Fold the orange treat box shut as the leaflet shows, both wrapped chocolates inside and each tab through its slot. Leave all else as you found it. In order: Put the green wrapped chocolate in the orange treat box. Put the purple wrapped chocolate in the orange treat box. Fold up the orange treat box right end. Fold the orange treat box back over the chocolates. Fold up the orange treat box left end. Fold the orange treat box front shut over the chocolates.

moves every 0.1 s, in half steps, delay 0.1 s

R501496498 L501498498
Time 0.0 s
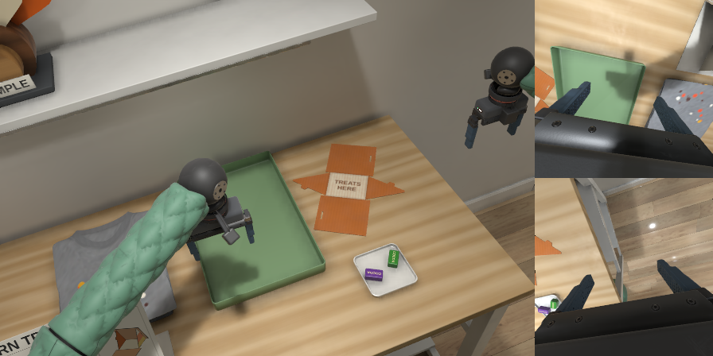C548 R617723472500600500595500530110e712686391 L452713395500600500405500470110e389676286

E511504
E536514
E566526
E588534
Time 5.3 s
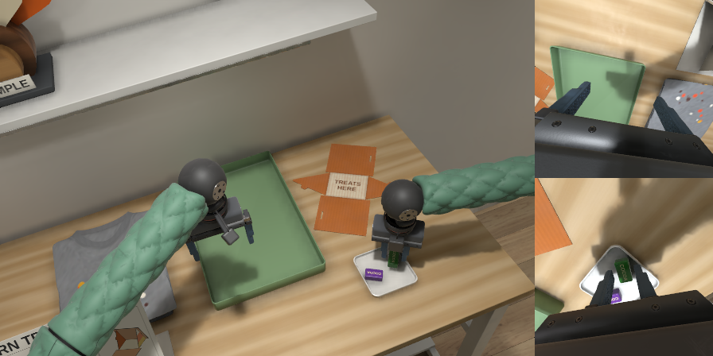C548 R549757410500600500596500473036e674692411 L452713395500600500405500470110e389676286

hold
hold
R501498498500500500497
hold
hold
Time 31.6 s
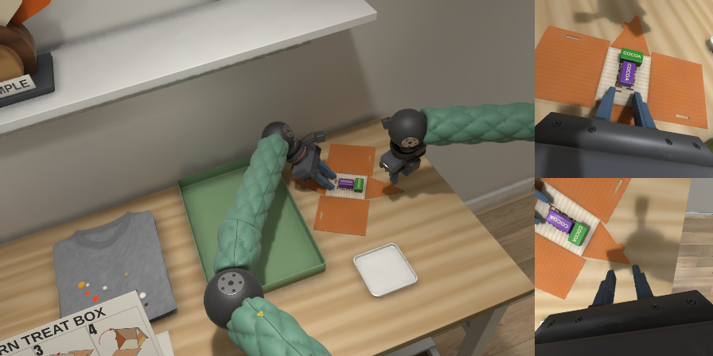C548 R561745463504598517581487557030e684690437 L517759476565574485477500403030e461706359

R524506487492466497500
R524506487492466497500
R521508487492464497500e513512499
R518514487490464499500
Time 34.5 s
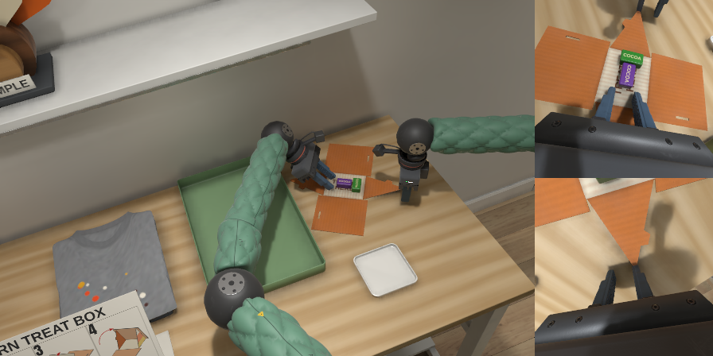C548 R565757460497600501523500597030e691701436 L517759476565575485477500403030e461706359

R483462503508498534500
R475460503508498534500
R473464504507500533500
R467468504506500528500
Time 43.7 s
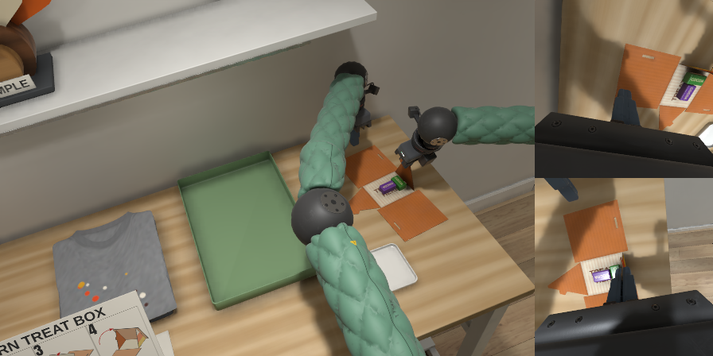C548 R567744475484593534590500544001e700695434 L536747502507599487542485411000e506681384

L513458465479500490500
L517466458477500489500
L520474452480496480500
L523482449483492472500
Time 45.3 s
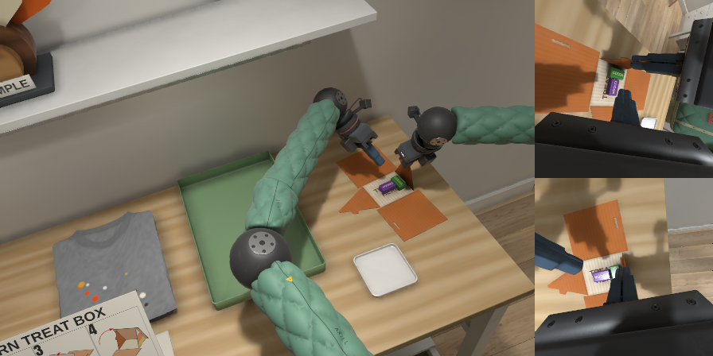C548 R567744475484593534590500544001e700695434 L550739473560574469535442427000e476689370

hold
hold
hold
R499500499 L494498514504502510500
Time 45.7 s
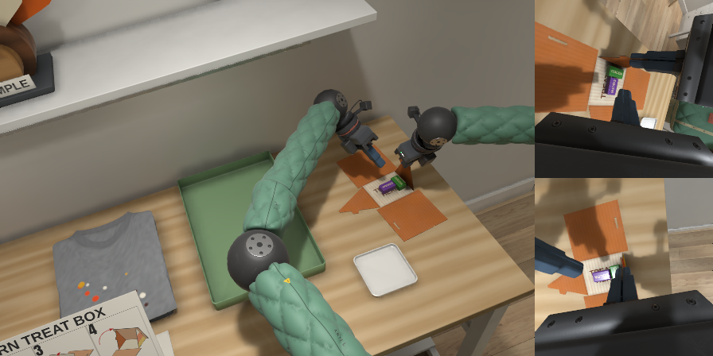C548 R567744475484593534590500544001e700695434 L550740472560574469535442427000e474689369

R500498497 L487498532510506518500
R504496490 L484498544511506523500e563484538
R510496482501500501500 L481504547510506524500e571488540
R514494472504500501500 L480508545510506524500e573498543
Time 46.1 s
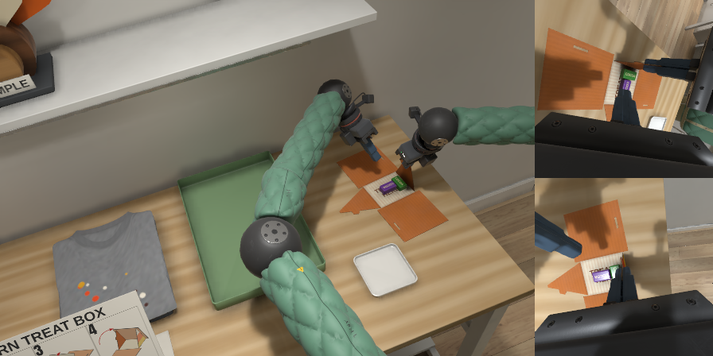C548 R568744474484593534590500544001e701695434 L547740480548583472540451422000e481686373

R519494468506500503500 L480516545510508524500e576510543
R517494466506500503500 L480520545510508524500e580514544
R517494469506500503500 L481524541510508524500e578514539
R516496473504500501500 L481528538510508524500
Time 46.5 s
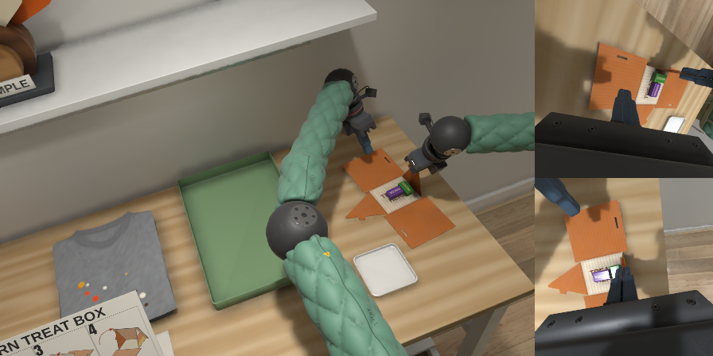C548 R572744468482591538590500544001e706695432 L543745490531592476543464417000e493683379

R511496477504500501500 L483532534510506524500
R506496486 L486534523510508524500
R501496493 L489528511508508523500
L492516503
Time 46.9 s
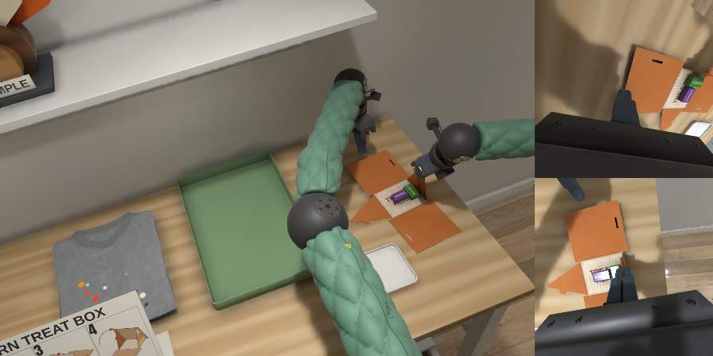C548 R574744464481590540590500544001e710695431 L541751497515597480543475413000e503684384

hold
L499498496501500501500
L500496497
hold
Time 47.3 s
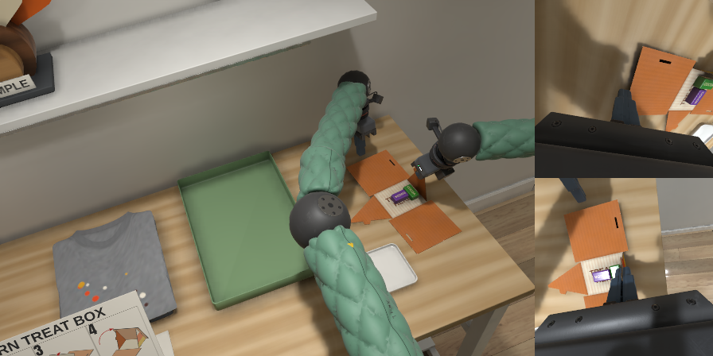C548 R574743464481590540590500544001e710695431 L540754498509598482543480412000e504684384

hold
R497498497
hold
R497496497
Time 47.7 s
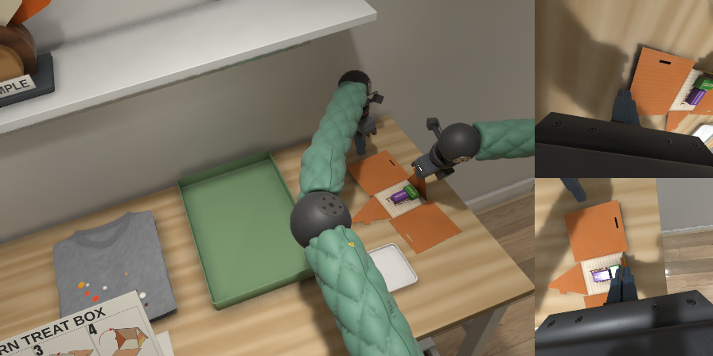C548 R574744464481590540590500544001e710695431 L540754498509598482543480412000e505684384

hold
hold
hold
L500520492
L500540489
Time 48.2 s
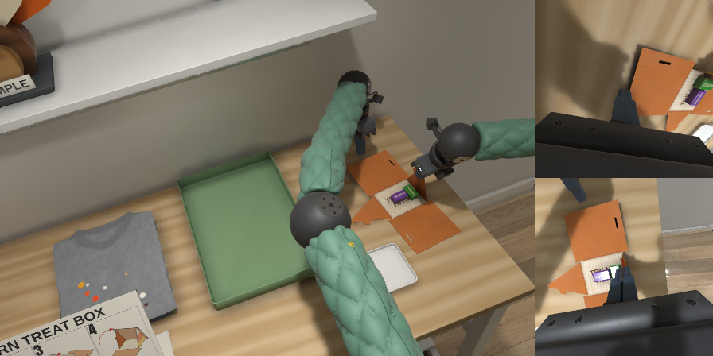C548 R574743464481590540590500544001e710695431 L540754498509598482543480412000e505684384

L501532487
L504508487e516520510
R499498499497500497500 L504488487497500497500e523512511
R497500503494500497500 L506476486493500496500
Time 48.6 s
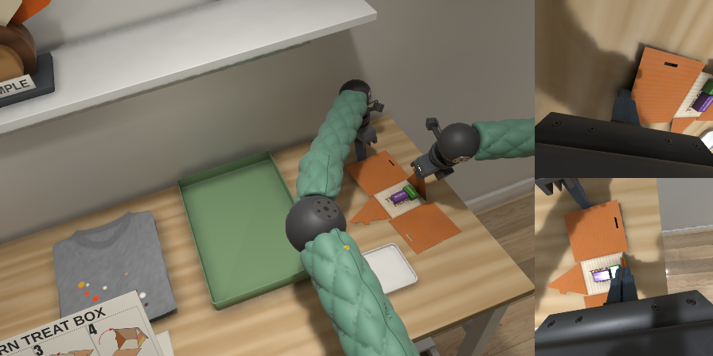C548 R574744464481590539590500544001e710695431 L540760496509598481543479412000e502686384

R494502506492500497500 L506468486490500496500
R494502506493500496500 L506464486490500496500
R494502503 L507458482490500496500
R497504500500502500500 L509456477489500494500
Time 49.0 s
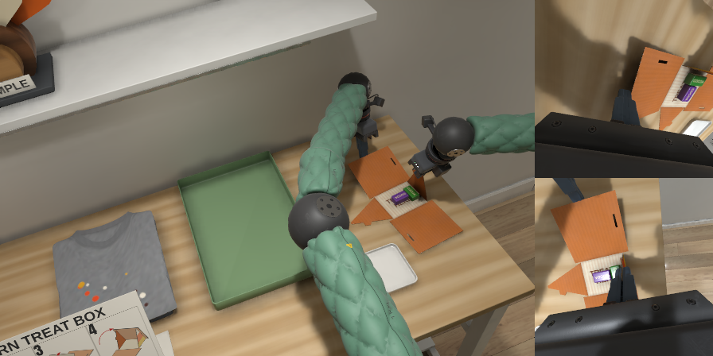C548 R573744465484593533590499544001e707695432 L542753494512596475542472414000e504684384

L511454475489500494500
L513456470490500496500e517498506
R497504500 L513458465492500494500e507492501
L514460460493500493500
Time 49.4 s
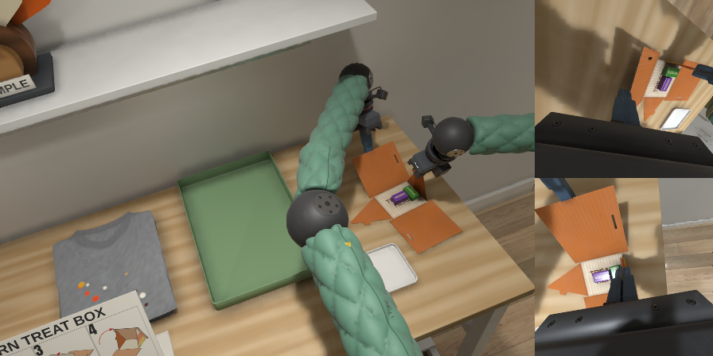C548 R573744465484593534590500543001e707695432 L544744488516593468541464416000e503681383

L517466455496496487500
L521474451499492479500
L521486451496488473500
L521494451490488470500
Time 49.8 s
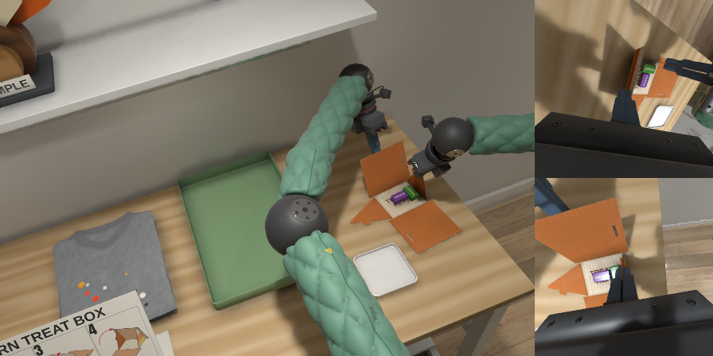C548 R573744465484593534590500543001e707695432 L549738479528590466540457419000e493677378

L520500455489488469500e460546489
L520502458489486469500e462544487
L519502459494486475500
L514500463500488480500
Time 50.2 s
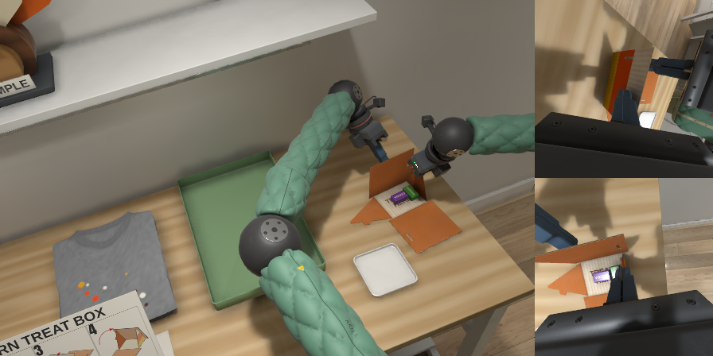C548 R573744465484593534590500543001e707695432 L554738470550579464536443426000e481683372

L510500470504490484500
L509502477506492489500
R499504499 L507502482
L507500484
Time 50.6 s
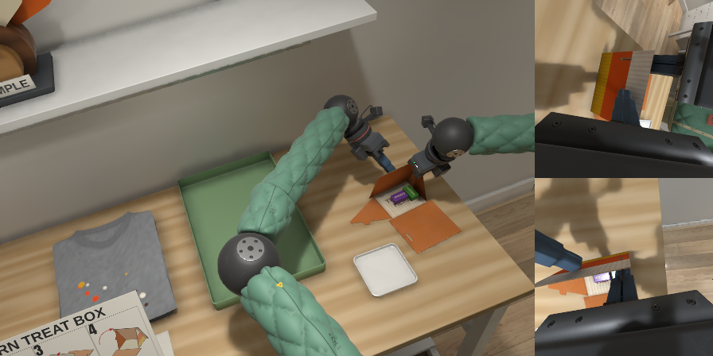C548 R573744465484593534590500543001e707695432 L556739464560574470536442427000e471687366

L506500486499500499500
L501500490
hold
L500498494
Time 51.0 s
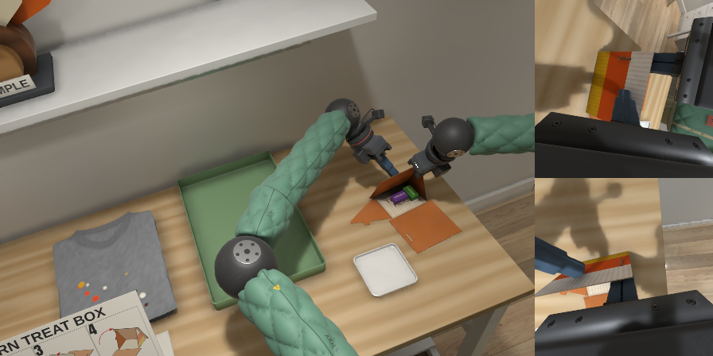C548 R573744465484592534590500543001e708695432 L557740462560574470535441427000e469688365

hold
hold
L480496506508500509522
L460494517517502514500
L441492517518502516500e499482496
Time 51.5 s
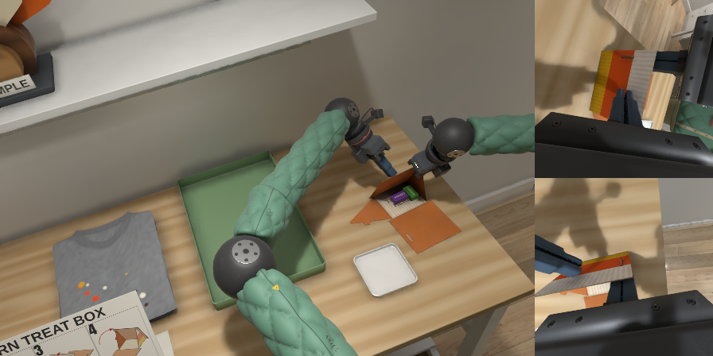C548 R573744465484592534590500543001e708695432 L554740463557577473538446425014e468687364

L428494510517502517500e492478489
R499500499 L425498490518502518500e475482474
R499498499 L424502471520502517500e458484457
R499498499499500501500 L428504461518502516500e458486457
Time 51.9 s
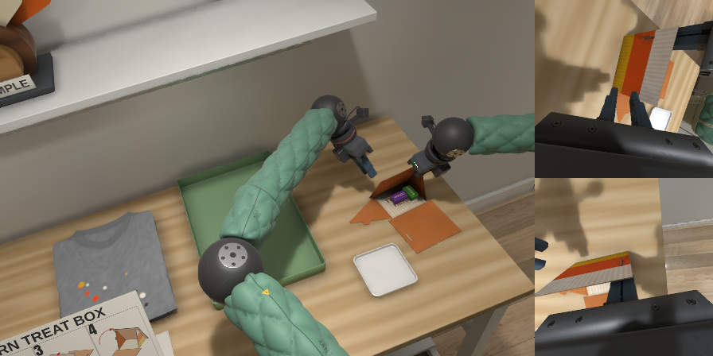C548 R573744465484593534590500543001e707695432 L539740464546587483542462418022e463680358

R501498499496500504500 L428504459518504518500e458484452
R504498499496500507500 L435514454518504518500e459490453
R506498500497500506500 L446522452517502517500
R503498500497500506500 L463536446517502517500
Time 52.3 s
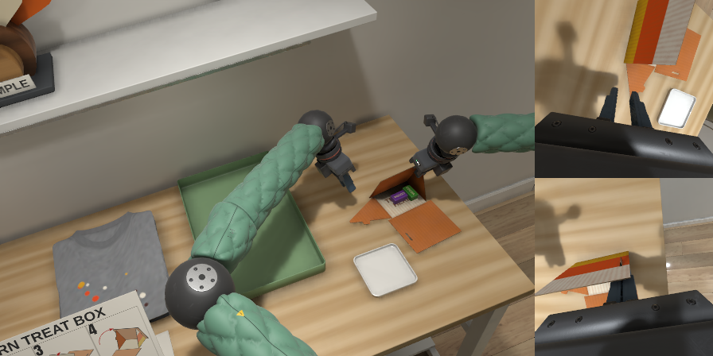C548 R574744465480593532590504543001e709696431 L525742455535594495544479413022e452675346

R503498500497500506500 L480542446518502518500
L490538453517502517500
L494528463515504516500
L497514480508502511500
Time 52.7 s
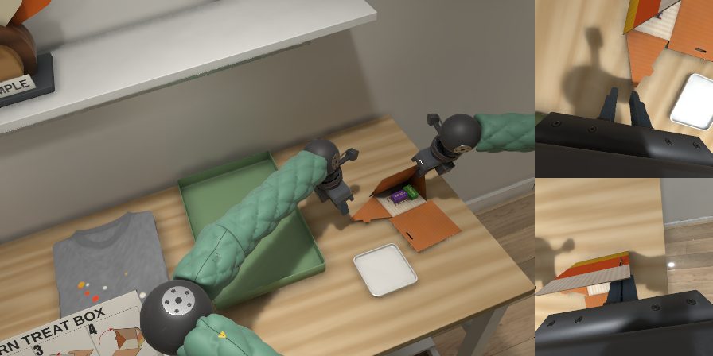C548 R574744466477592531590507543001e712697431 L521751445522597507544496410022e444673335

hold
L500498500500500500500
hold
L500502497
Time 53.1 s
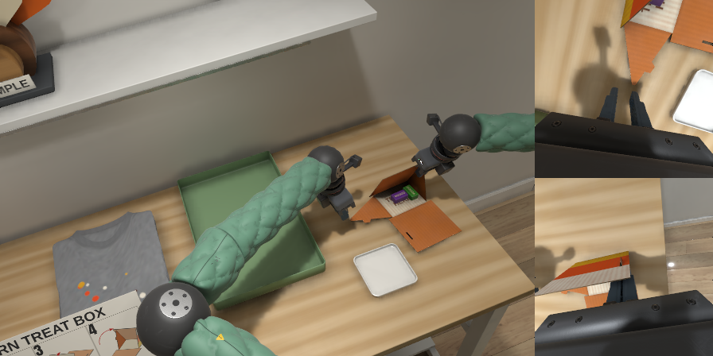C548 R574744466478592531590507543001e712697431 L520753443519598509544500410022e443672333

L503526500499500504500e515512527
L506548503496500507500e521514535
R500498500499500501500 L510536504
L513512504
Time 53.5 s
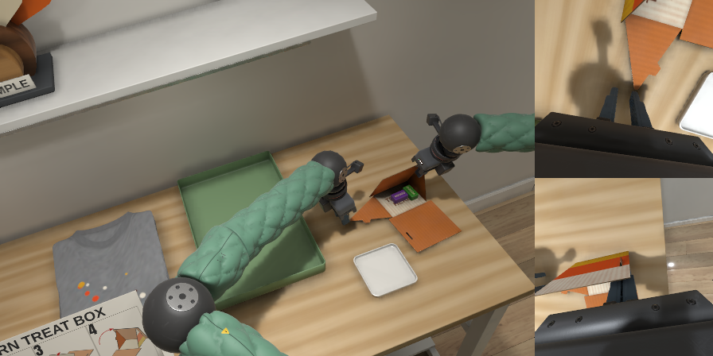C548 R574744466478592531590507543001e712698431 L521758444516598508544500410022e445673336

R499498496500500497500 L511490503504500496500
R497498494503500494500 L510478501507500490500
R493498493501500493500 L510468501507500487500
R492500494501500493500 L513464504506500486500
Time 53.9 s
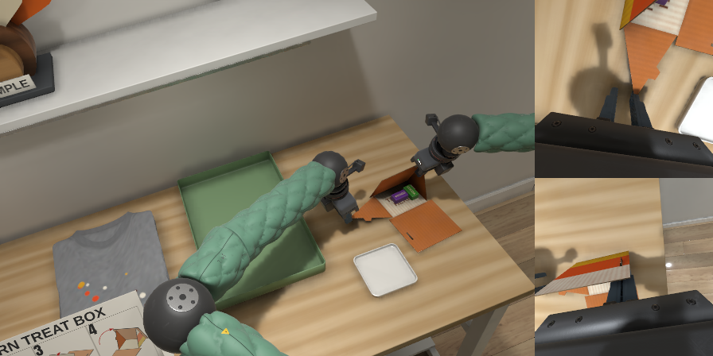C548 R574744466480593532590504543001e710697431 L523758445520597510544500410022e445674336

R494502494503500494500 L516462507506500486500
R496504496 L518462507507500487500
R497504497499498499500 L521464507509500489500e500506503
L523464509509500489500
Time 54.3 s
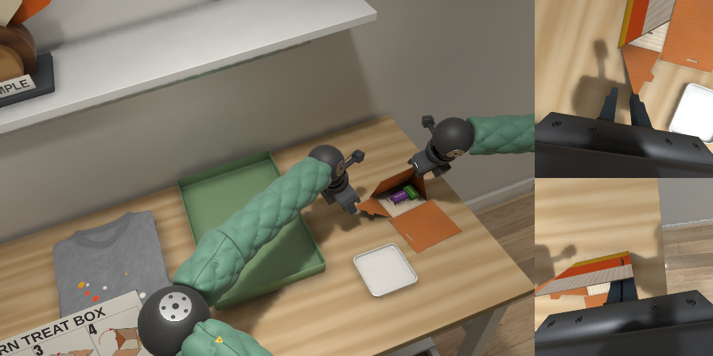C548 R573744465484593534590500543001e708696432 L527750446529594515544501410022e443676333

L524468510517500492500
L525474511527502493500
L531476514534502492500
L532482516534502492500
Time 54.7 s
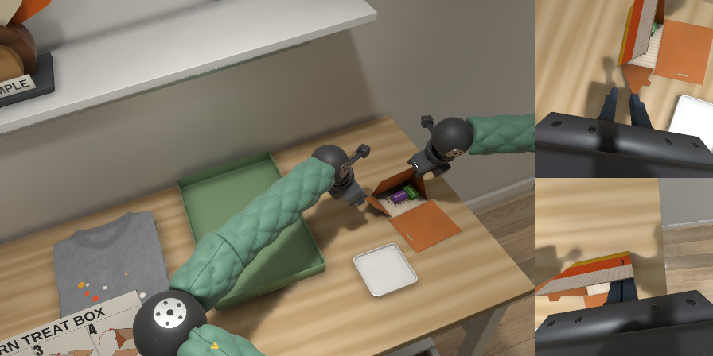C548 R573744465484593534590499544001e707695432 L532744449535589529543512410022e441675331

L535490516534506489500
L534498514534508486500e490534496
L528504514533508485500e489538494
L525504511528508486500e490548499
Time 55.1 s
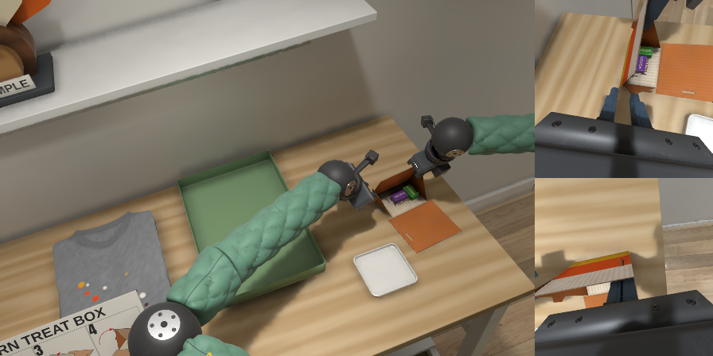C548 R573744465484593534590499544001e707696432 L539743453544576548541530414022e439679328

Re492502503 L523506509518506487500
L521506507509504492500
L517502506504502496500
L513500504
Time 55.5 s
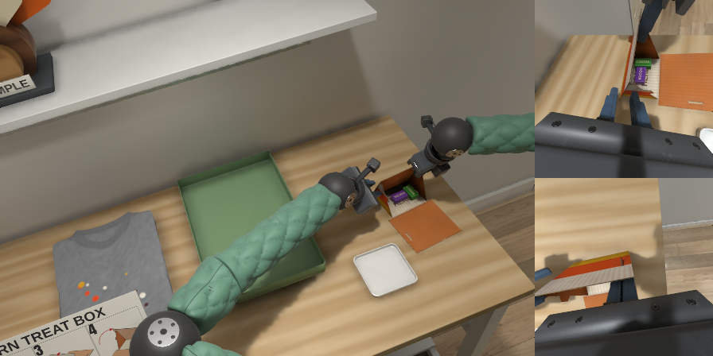C548 R573744465484593534590499544001e707695432 L543744455552566554540537416022e437686328

hold
hold
hold
L501496499500500500492
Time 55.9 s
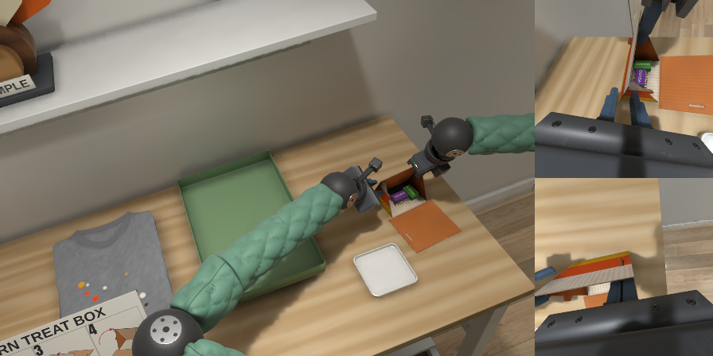C548 R573744465484593534590499544001e707695432 L545745456552566555540537417022e438687329

L506496500
hold
L501498499500500500494
hold
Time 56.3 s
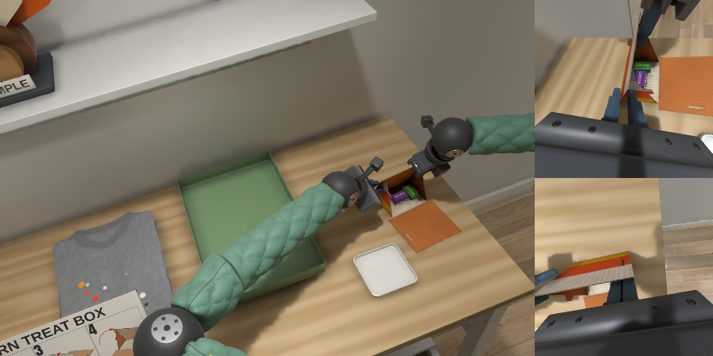C548 R573744465484593534590499544001e707695432 L545745456552566554540537416006e438687329

L500498497500500500497
hold
L501498499
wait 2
R500502497497500500515
hold
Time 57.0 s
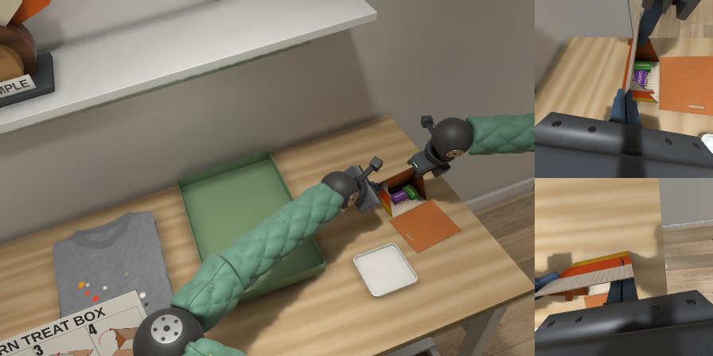C548 R573744465484593534590499544001e707695432 L545745456552566554540537416001e438687329

hold
R500496494
R509490480497500500500
R517486463
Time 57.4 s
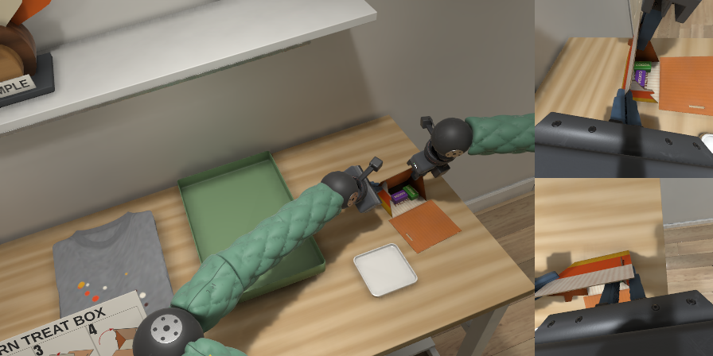C548 R573745465484593533590500544016e707695432 L545745456552566554540537416001e438687329

R524484448496500499500
R529484432
R527490428496500499500e518496493
R522498425494500497500e510494496
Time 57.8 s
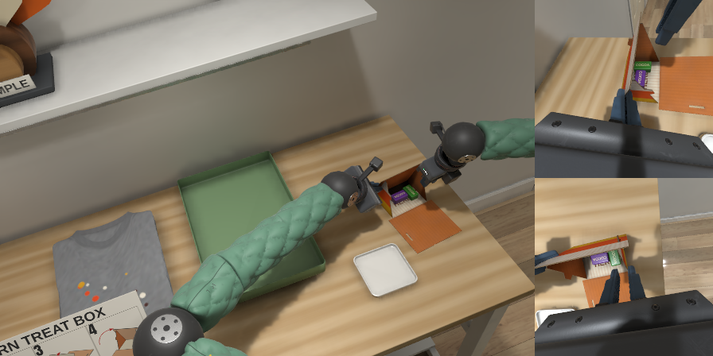C548 R577743456485594531590500544016e712694430 L545745456552566554540537416001e438687329

R517504427 L500496500499500499500
R514508424496500496500 L499496501494500497500
R516510422494500497500 L499494501493500496500
R514512424 L499494501493500496500
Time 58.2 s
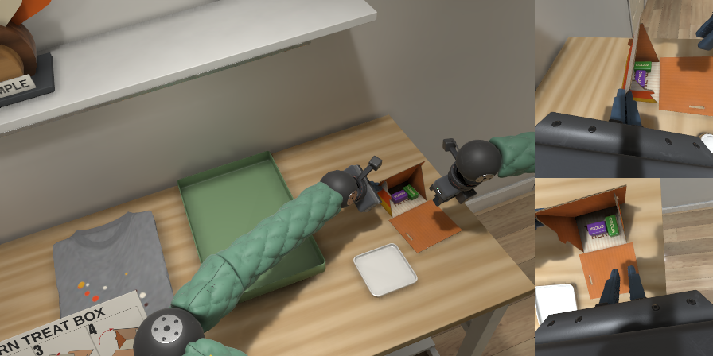C548 R582743439487595528590500544016e715693429 L545745457553566553541535416001e438687330

R509524429496500499500e493514504 L499494501494500497500
R502536439494500497500e484514507 L500496503494500497500
R497542452494500497500
R497538466
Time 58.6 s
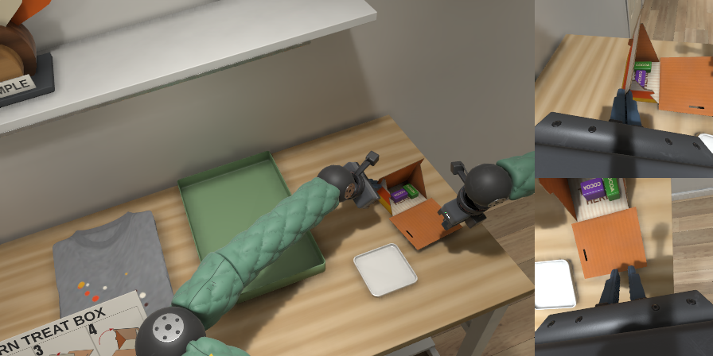C548 R584749424488596525590500544016e715695429 L545744458555567550541530414001e439688331

R499518482
R500504492 L501496496
R500496497499498499500
hold
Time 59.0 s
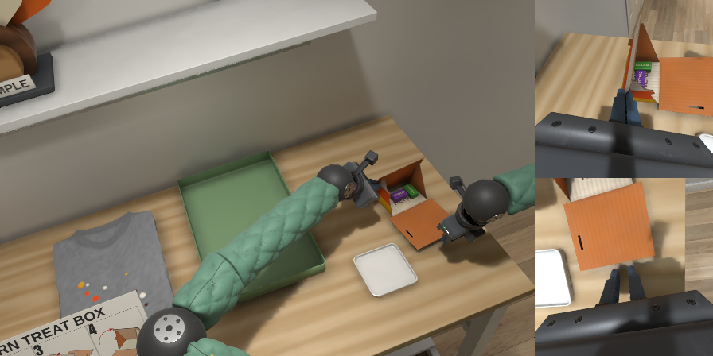C548 R584754419489596524590500543016e713698430 L545744458555567549542529414001e439689331

R500498500500500500500
R500502500
R499518501
R496534504499502501500
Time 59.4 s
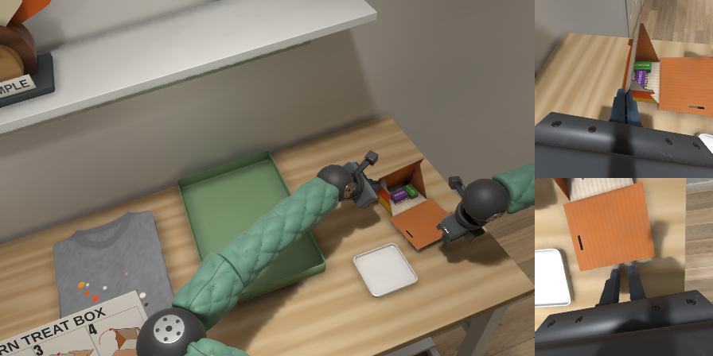C548 R583754419489597523590500544016e713698430 L545744458555567549542529414001e439689331

R494528506
R496506507
R496488507504500501500 L501498496504500501500
R496478507508500503500 L504498493508500503500
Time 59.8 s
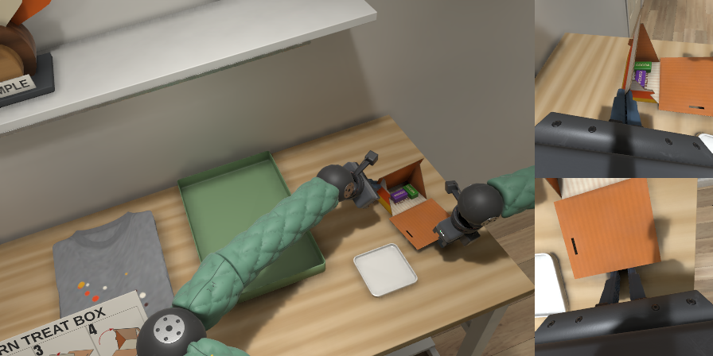C548 R582760421489597523590500543016e712701430 L545744458555567549542529414001e439689331

R496470507508500503500 L504498490510500504500e503492503
R494464508506500503500 L504500490508500506500e504496507
R493460513506500503500 L504500493506500503500e503508508
R491460517507500504500 Le504514510
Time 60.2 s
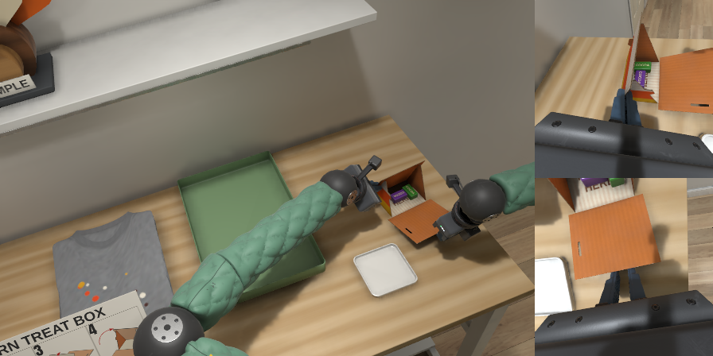C548 R582754423487595527590500543016e712698430 L545744457552566554541537416001e438686330

R489458520507500504500 L501502499
R487456524506500503500
R486456531506500503500
R483462537504500501500
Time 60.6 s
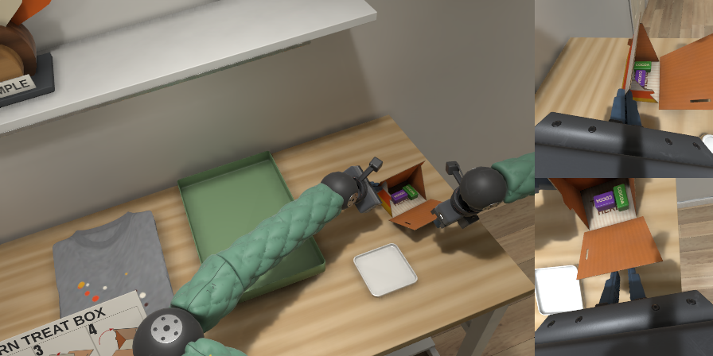C548 R580747427484594531590500543016e712694430 L545745456552565555541537417001e438687329

R480466542506500503500e482488504
R479474544507500504500e482492504
R479482544514500506500e484498504
R479492544520500509500
